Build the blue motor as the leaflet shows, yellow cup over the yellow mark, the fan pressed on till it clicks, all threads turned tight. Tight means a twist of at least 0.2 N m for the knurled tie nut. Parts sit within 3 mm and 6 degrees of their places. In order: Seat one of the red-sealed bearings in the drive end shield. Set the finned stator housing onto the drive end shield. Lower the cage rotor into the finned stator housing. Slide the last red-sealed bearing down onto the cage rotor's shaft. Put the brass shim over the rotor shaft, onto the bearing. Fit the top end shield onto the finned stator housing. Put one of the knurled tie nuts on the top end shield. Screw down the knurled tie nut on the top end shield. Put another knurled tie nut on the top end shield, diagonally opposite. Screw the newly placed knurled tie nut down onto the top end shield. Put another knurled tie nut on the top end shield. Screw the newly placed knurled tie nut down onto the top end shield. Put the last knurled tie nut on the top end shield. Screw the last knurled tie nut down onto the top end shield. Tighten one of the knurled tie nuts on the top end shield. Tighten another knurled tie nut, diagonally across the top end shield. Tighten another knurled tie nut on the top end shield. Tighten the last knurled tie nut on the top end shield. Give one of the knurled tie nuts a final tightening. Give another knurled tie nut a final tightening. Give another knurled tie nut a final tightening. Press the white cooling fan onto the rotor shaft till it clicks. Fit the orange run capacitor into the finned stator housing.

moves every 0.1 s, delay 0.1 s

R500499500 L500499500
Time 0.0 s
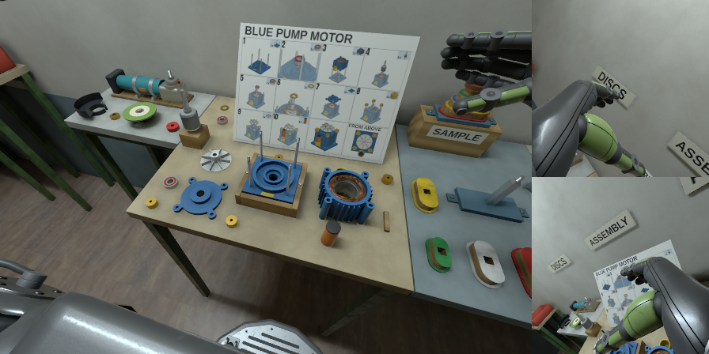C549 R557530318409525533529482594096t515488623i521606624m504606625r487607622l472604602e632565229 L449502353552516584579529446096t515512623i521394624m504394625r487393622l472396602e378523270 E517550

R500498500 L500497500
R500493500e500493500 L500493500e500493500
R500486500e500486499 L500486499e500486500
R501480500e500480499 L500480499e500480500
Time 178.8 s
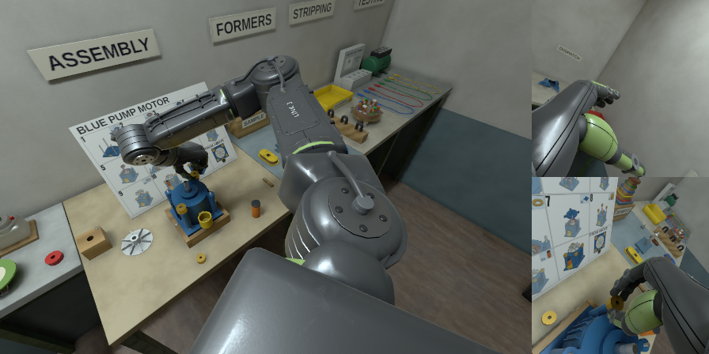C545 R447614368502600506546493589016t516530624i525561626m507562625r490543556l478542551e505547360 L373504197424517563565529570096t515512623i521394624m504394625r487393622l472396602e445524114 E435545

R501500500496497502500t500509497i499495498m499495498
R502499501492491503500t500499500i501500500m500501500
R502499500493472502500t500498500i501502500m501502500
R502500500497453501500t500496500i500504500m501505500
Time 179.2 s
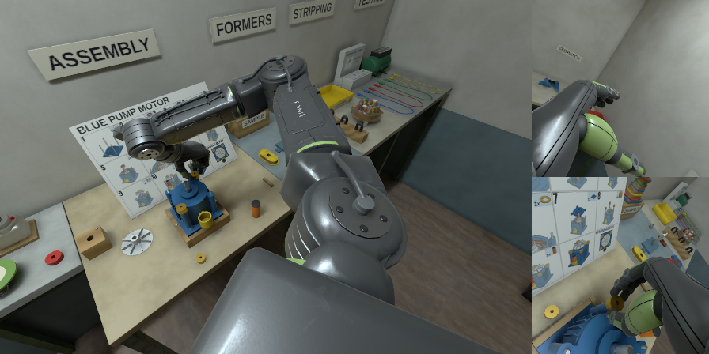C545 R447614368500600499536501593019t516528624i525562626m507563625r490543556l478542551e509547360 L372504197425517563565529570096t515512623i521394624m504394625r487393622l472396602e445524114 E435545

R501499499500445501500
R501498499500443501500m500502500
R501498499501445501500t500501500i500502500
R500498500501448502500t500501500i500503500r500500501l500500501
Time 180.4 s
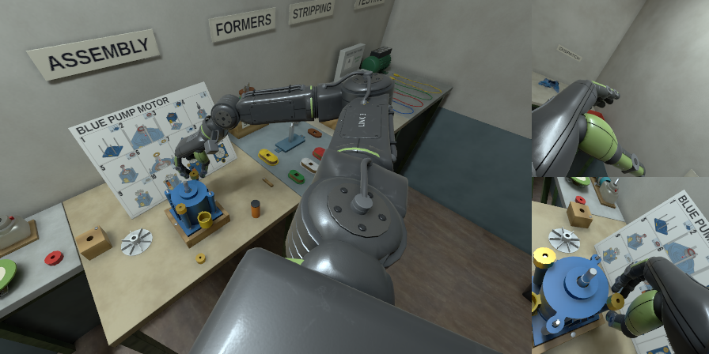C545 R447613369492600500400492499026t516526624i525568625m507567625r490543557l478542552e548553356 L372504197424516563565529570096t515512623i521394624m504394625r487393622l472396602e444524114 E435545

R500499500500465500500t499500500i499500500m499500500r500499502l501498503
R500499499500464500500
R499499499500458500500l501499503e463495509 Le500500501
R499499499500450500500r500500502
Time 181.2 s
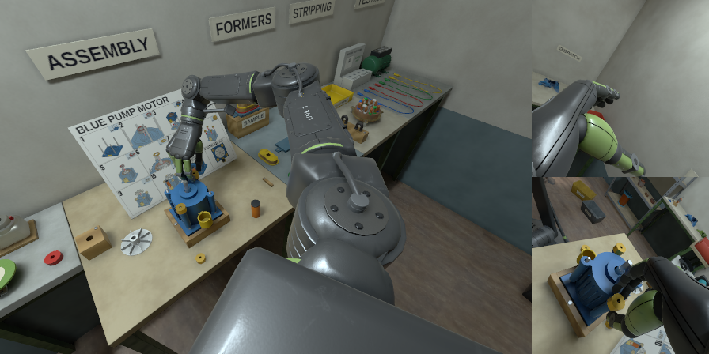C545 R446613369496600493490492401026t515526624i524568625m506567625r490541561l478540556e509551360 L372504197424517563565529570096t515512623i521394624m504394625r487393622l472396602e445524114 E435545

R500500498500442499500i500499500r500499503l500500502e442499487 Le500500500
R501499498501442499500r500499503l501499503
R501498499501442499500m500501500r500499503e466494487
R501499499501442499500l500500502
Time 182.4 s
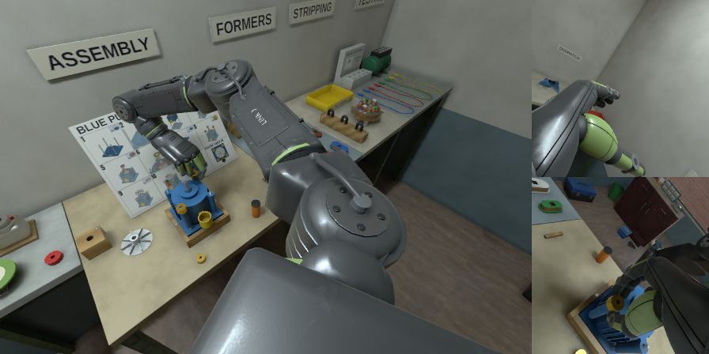C545 R447614368505600495591494459026t515526624i524567625m506568625r491540566l479539559e486548354 L373504197424517563565529570096t515512623i521394624m504394625r487393622l472396602e445524114 E435545

R501499500500508500500i500494500m500495500
R501499500500514500500t500499500i500499500m500498500
R501499500500522500500t502521493i498489496m499491496r500500498l500500499
R501500500500536500500t505538482i496480492m499482491r500500497l500500497
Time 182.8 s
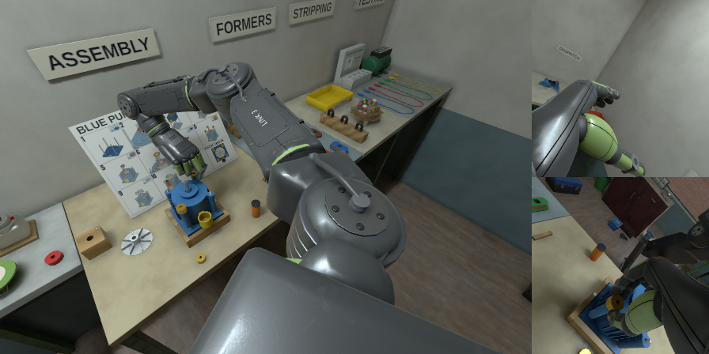C545 R446614368504600494580493441018t515530624i524563626m506563625r491540566l479539559e487549354 L373504197424517563565529570096t515512623i521394624m504394625r487393622l472396602e445524114 E435545

R501500500501549500500t507548472i495474488m499477487l501500497e519506507
R502499500500554500500t506543476i496476489m499480489r500500497
R502499500500554501500t506539480i496477491m500481491r500500497l501501498
R503499499500555501500t507540478i493476489m502483491l501500498e554497512 Le500500501
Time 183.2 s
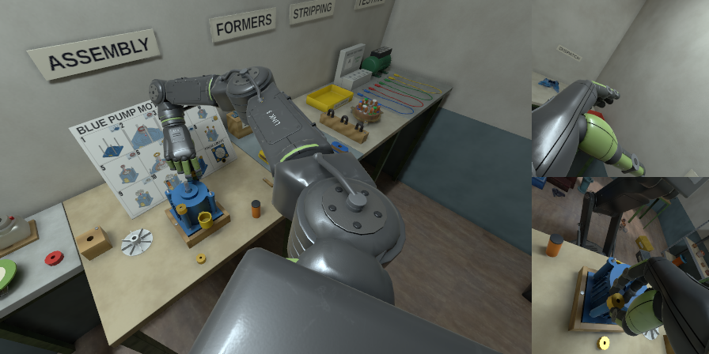C545 R446614369499600492517492402012t514533623i527561625m504561624r491540562l479539556e500552358 L373504197425517563565529570096t515512623i521394624m504394625r487393622l472396602e445524113 E435545

R503499499500555500500t507539479i493477490m501483491r499500497l500500498
R503499499500555500500t508534483i491483492m500485492r499500497l500500498
R503499498500554500500t510527489i490489495m501488495l500500498
R502499498500553501500t511519494i490492497m500491497r500501497l500501498
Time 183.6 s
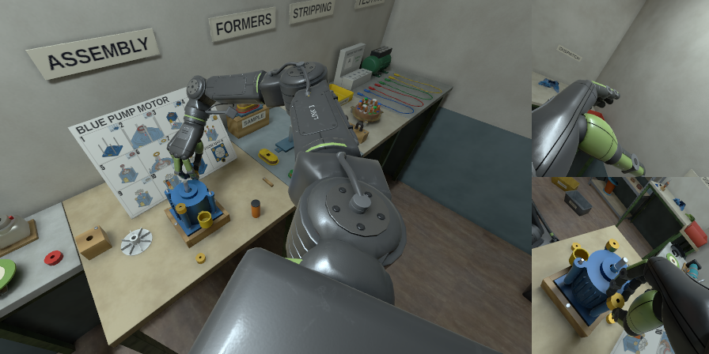C545 R447613369494600494447492416011t510534622i530558624m506562624r490540559l479540554e519550361 L373504197425517563565529570096t515512623i521394624m504394625r487393622l472396602e444524114 E435545

R501499498501550500500t510510497i494492497m501494498l500501498
R501499498501544500500t507509498i496491497m501496499
R501499497501536500500t503509498r500501499l500501499
R501499497501532500500t501514495i496485495m501496498r500502499
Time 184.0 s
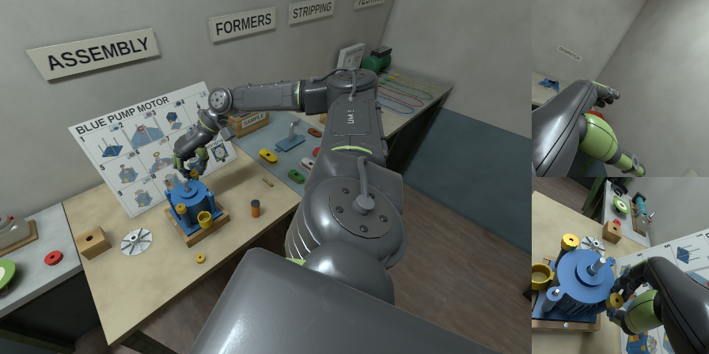C545 R447613369491600498405491470016t518532624i525564626m506561624r490541557l478541552e541552358 L372504197424517563565529570096t515512623i521394624m504394625r487393622l472396602e444524114 E435545

R501499497500532500500t502524491i496481493m500492496
R500499497500531499500t503529488i496479492m500489495
R500499497500530497500t504533484i495476490m500487493
R499499497500530497500t504534484m500486493
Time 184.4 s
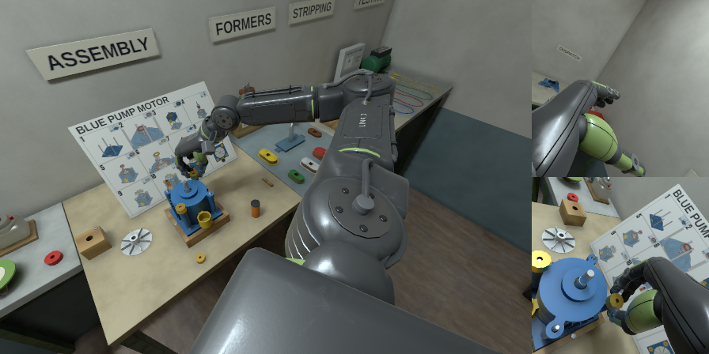C545 R447613369492600501402493516015t517532624i526563626m505561624r490542556l478541551e548553356 L372504197424517563565529570096t515512623i521394624m504394625r487393622l472396602e444524114 E435545

R499499497500534497500t504532485m500487493
R499499498499537497500t503531486i497479492m501488495
R498499499498540497500t503528487i497480492m501489495e474492509 Le500500500
R498499499499545498500t502526489i497482493m501491496
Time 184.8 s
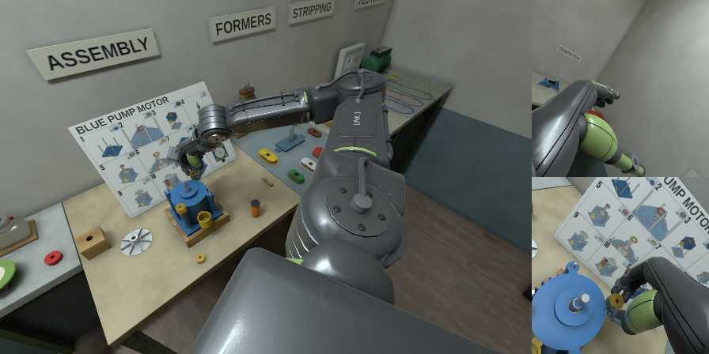C545 R447613368498600500428499569015t516532624i525563626m506561624r490543556l478541551e541552358 L372504197424516563565529570096t515512623i521394624m504394625r487393622l472396602e444524114 E435545

R498499499500550498500t502522492i496484494m501493497
R499499499500554499500t502520493i496486495m501494498
R499499499500555499500m501495498e445489505
R498499500500555499500t502520493
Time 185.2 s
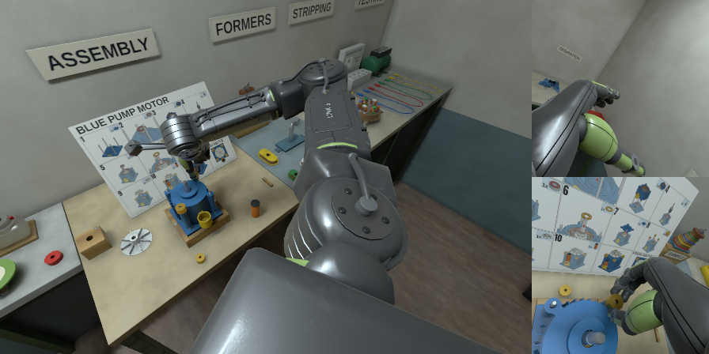C545 R447614368498600499498501600016t515531624i524563626m506561624r490543556l478541551e521548361 L372504197424517563565529570096t515512623i521394624m504394625r487393622l472396602e444524114 E435545

R499498500500551499500
R499498499501532499500t505524491i498485495m500494498
R499498500501512499500t507527489i498483494m500492497
R500498500t507529488i498482493m500490496
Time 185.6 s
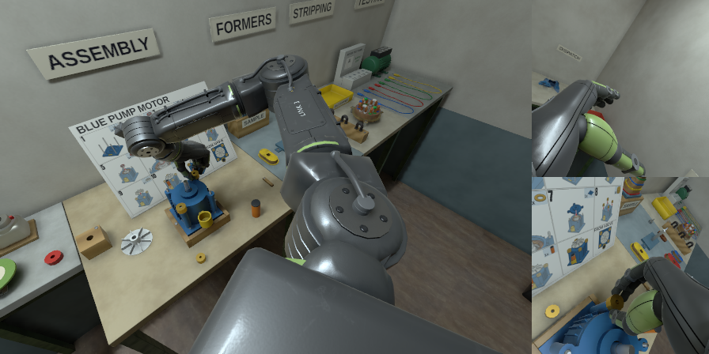C545 R447614368499600499545501589016t512531624i523563625m506562624r490543556l478541551e509547361 L372504197424517563565529570096t515512623i521394624m504394625r487393622l472396602e445524114 E435545

Rt508529488
R500498500500499500500t506522492i497486495m499492497
R499498500500497500500t502508498i498495499m500497499
R500498500500491500500t500499500i499501500m500501500
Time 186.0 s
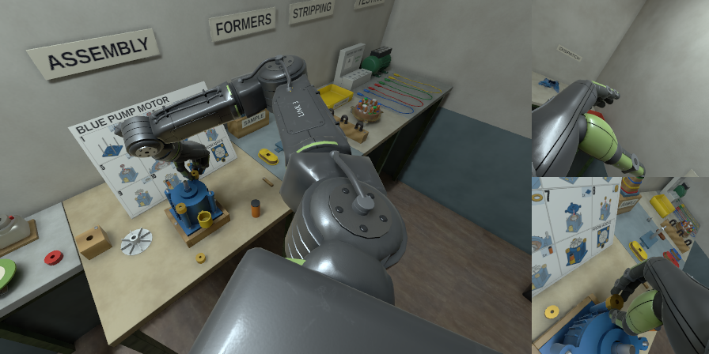C545 R447614368499600499545501589016t513531624i524562625m506561624r490543556l478541551e508547360 L372504197424517563565529570096t515512623i521394624m504394625r487393622l472396602e444524114 E435545

R500499500500472500500t500497500i500503500m500504500
R500499500500453500500t500496500i500504500m500505500e541500502
R501499500500444500500
R502498499500443500500m500501500
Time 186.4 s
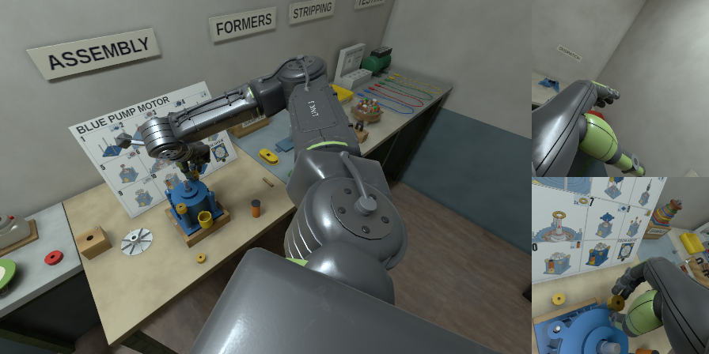C545 R447614368499600499498501600024t513527624i524566626m506566624r490543556l478541551e518548361 L372504197425517563565529570096t515512623i521394624m504394625r487393622l472396602e445524114 E435545

R502499499501446500500t501499500r500498503l501498502
R501499500501448501500m500501500r500498506l501498505
R501499500501453502500t502500501m500501501r500498506l501498505
R502499500502460503500r500500503
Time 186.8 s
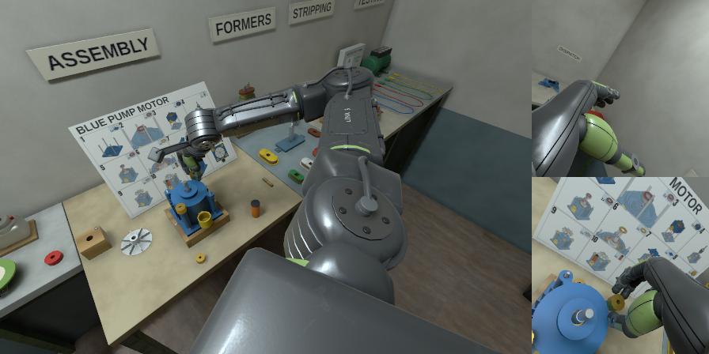C545 R447614368499600500427499569026t513526624i524567626m506567624r490540560l479539554e539551359 L372504197424516563565529570096t515512623i521394624m504394625r487393622l472396602e444524114 E435545

R502499500501463503500t501500500r500500502l500500502
R501500501501465503500r500500502l500500502
R501500501501468503500
R501500500500469502500r500500502l500500502
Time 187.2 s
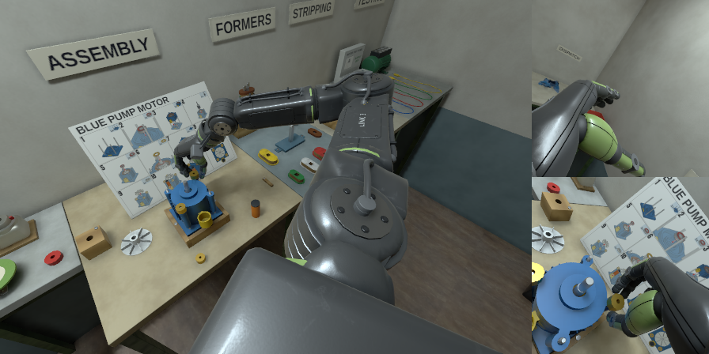C545 R447613369493600501401493516026t515526624i524567626m506567625r490540564l479539558e548553356 L372504197424516563565529570096t515512623i521394624m504394625r487393622l472396602e444524114 E435545

R501499500500469502500r500500502
R500499500500467502500
R500499500500465501500
R499498500500464501500
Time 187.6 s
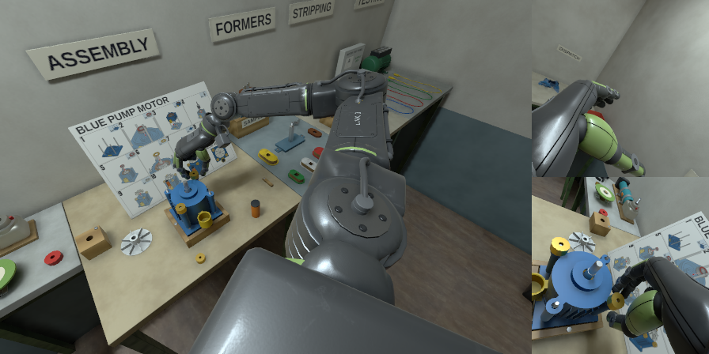C545 R447613369491600499404491475026t515526624i524568626m506567625r490540565l479539559e545553357 L372504197424516563565529570096t515512623i521394624m504394625r487393622l472396602e444524114 E435545

R499499499500458500500
R499499499500450500500e449496509
R499499499500444500500
R498499499500442500500e433499503
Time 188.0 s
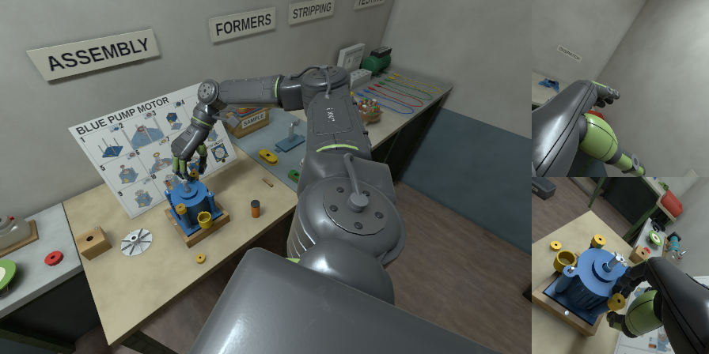C545 R447614369493600494440491420026t515526624i524568626m506567625r490540566l479539559e529552361 L372504197424516563565529570096t515512623i521394624m504394625r487393622l472396602e444525114 E435545

R499500499500442500500
R499498499500443500500e437501491
R500499498501443499500e443497486
R501498499501443499500
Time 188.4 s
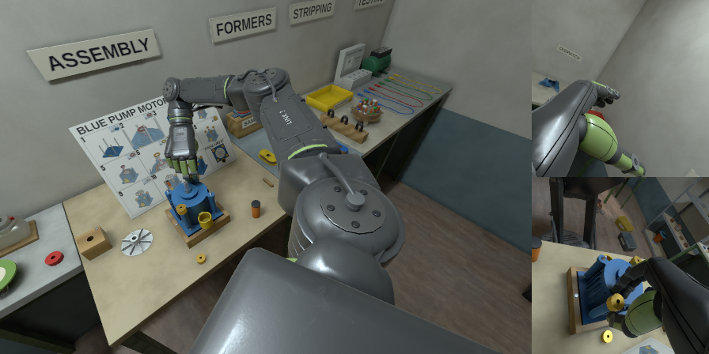C545 R446615368499600492532492406026t515526624i524568626m506567625r490540566l479539559e496552358 L373504197424517563565529570096t515512623i521394624m504394625r487393622l472396602e445524113 E435545

R501498499501442499500e464494487
R501500499501443499500
R501499500501457500500
R501499500501480500500
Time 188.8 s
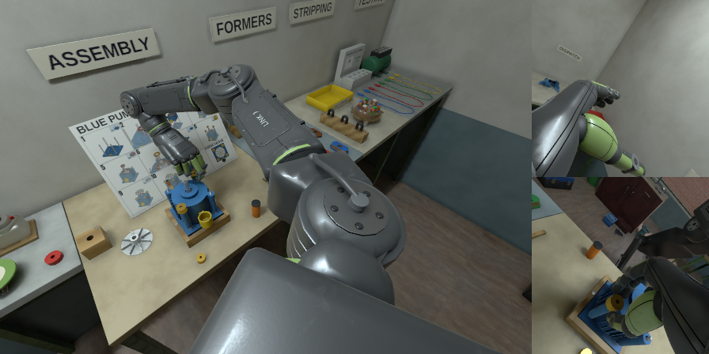C545 R447614368504600494587493451026t515526624i524568626m506567625r490540566l479539559e487550354 L373504197424517563565529570096t515512623i521394624m504394625r487393622l472396602e445524114 E435545

hold
hold
hold
R501499500
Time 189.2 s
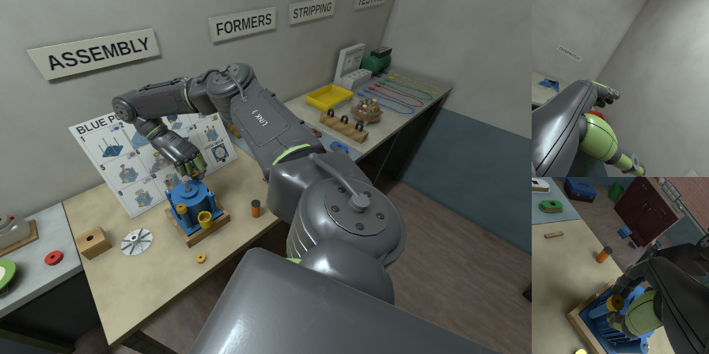C545 R446614368505600495591494459026t515526624i524568626m506567625r490540566l479539559e486549354 L373504197424517563565529570096t515512623i521394624m504394625r487393622l472396602e445524114 E435545

Rt500505500i500493500m500495500
R501498500500503500500
R502499500500507500500m500495500e498497499
R502499500500513500500t501501500i500497499m500499499
R501499500500522500500t503523492i498487495m499489495r500500499l500500499
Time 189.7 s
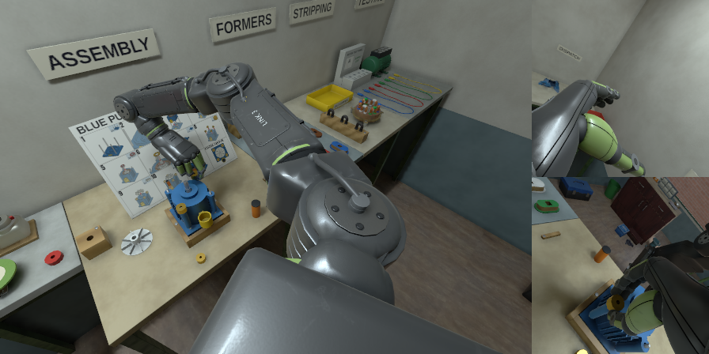C545 R447614368505600495589493455020t514528625i524563626m506564626r490540566l479539559e486548354 L373504197424517563565529570096t515512623i521394624m504394625r487393622l472396602e445524114 E435545

R501500500500536500500t506540481i496479491m499481490r500500497l501500497
R502499501501549501500t507544476i496477489m499479489
R502499500500554501500t507541478i496477490r500500497e533503512 Le500499501
R502499500500555500500t506539479m499480490r500500497l501501498
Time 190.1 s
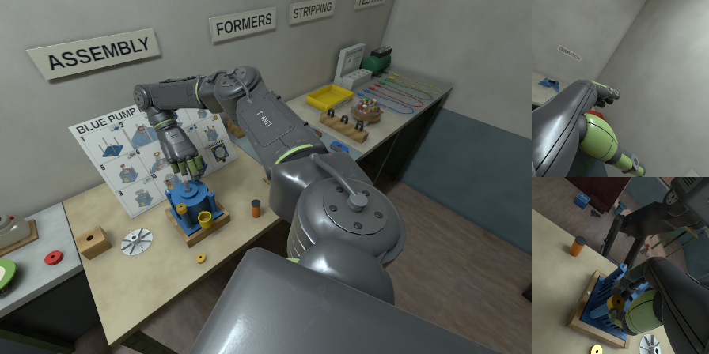C545 R447614368502600493555493417015t514532624i523562626m506562625r491540563l479539557e491551356 L373504197425517563565529570096t515512623i521394624m504394625r487393622l472396602e445524114 E435545

R502499500500555500500t506536482i497479491m499482491l501501498
R502499500500555501500t503532486i502479492m501485493r500500497l500500498e560498508
R502499500500555501500t499528488i503479493m504489495r499500497l500500498
R502499499500555500500t497525490i500482494m502489496l500500498
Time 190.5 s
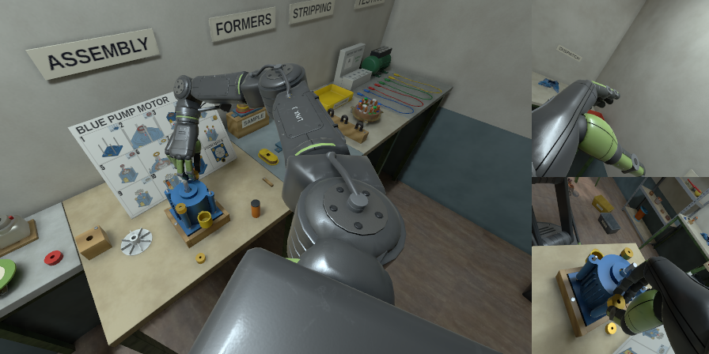C545 R446614369496600493476492403014t518533623i521564626m503560624r491540560l479540554e512551361 L373504197425516563565529570096t515512623i521394624m504394625r487393622l472396602e444524114 E435545

R502499499500554500500t497521492i499485495m501491496r500501498l500501498
R502499499501551500500t498515495i499489496m500493497r500501498
R502499500501543500500t500512496i499491497m500494497l500501499
R501500500501536501500t501510497r500501499l500501499
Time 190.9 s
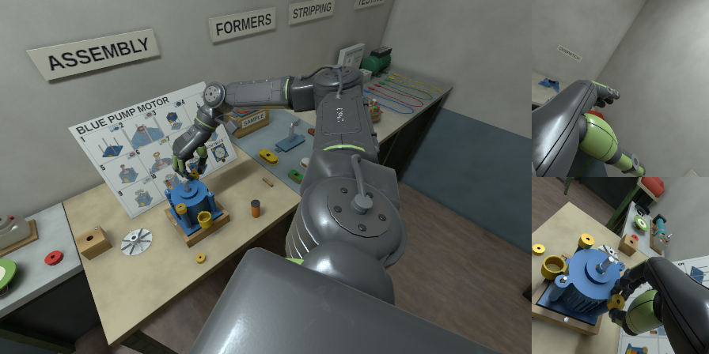C545 R447613369492600496414491450016t513532624i524562626m506563625r490541557l479540552e537552359 L372504197425516563565529570096t515512623i521394624m504394625r487393622l472396602e444524114 E435545

R501500500501533501500t502514496i498489497m500490496
R501499500501532499500t504523492i497486495m500487495r500502499
R501499500501531498500t505532486i496482493m499483492
R501499500501530497500
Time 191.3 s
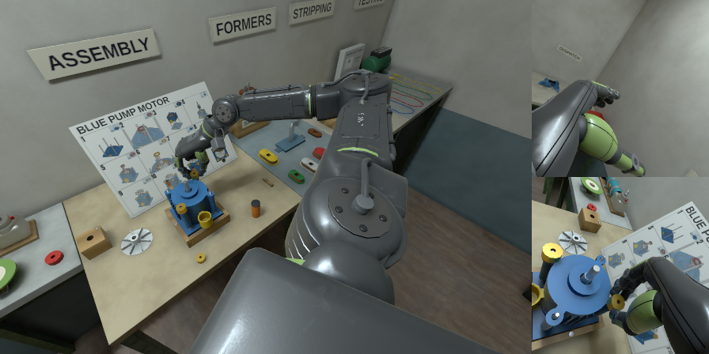C545 R447613369492600500400492505015t513532624i525562626m507563625r490542556l478541551e548553356 L372504197424517563565529570096t515512623i521394624m504394625r487393622l472396602e444524114 E435545

R500499500500531497500t505529488m499484493
R500499500499535497500t505527489i497483494m500485494
R500498501499537497500t505526490i497484494m500486494
R501498501499540497500t505523491i497486495m500488495e475493508 Le500500500
